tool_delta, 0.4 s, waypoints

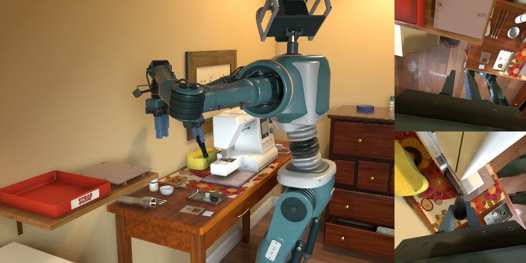R 7 430 1815, 32 95 2, 63 -20 -75, 25. L -120 284 1293, 0 100 0, 50 0 86, 23. Base. Camera 1382, 0 21 98, 100 2 0

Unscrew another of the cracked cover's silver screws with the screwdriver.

R499501500499500602475 L500500500500500499500 B500500500
